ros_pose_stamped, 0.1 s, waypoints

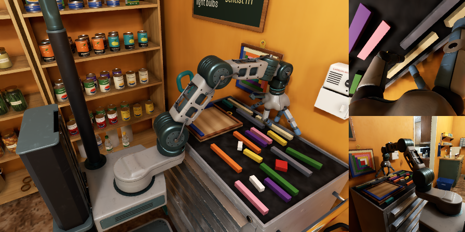R 722 -31 1005, 18 1 -98, 98 5 18, 23, tips 0 -21 157, 124 0 138, 0 21 157, -124 0 138. Base. Camera -34 -585 1567, 35 77 -54, 90 -43 -2
pose: {position: {x: 0.7216, y: -0.0308, z: 1.0047}, orientation: {x: 0.686, y: 0.722, z: 0.065, w: 0.061}}
gripper: {position: 0.0225}
thumb: {thumb_x: 0.0000, thumb_y: -0.0207, thumb_z: 0.1573}
index: {index_x: 0.1239, index_y: 0.0000, index_z: 0.1382}
middle: {middle_x: 0.0000, middle_y: 0.0208, middle_z: 0.1573}
ring: {ring_x: -0.1239, ring_y: 0.0000, ring_z: 0.1381}
base: {forward: 0.0000, left: 0.0000, turn_left: 0.000}

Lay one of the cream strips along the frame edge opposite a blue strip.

pose: {position: {x: 0.7246, y: -0.0305, z: 1.0037}, orientation: {x: 0.686, y: 0.722, z: 0.066, w: 0.065}}
thumb: {thumb_x: 0.0000, thumb_y: -0.0209, thumb_z: 0.1574}
index: {index_x: 0.1241, index_y: 0.0000, index_z: 0.1378}
middle: {middle_x: 0.0000, middle_y: 0.0212, middle_z: 0.1574}
ring: {ring_x: -0.1242, ring_y: 0.0000, ring_z: 0.1377}
base: {forward: 0.0000, left: 0.0000, turn_left: -0.001}
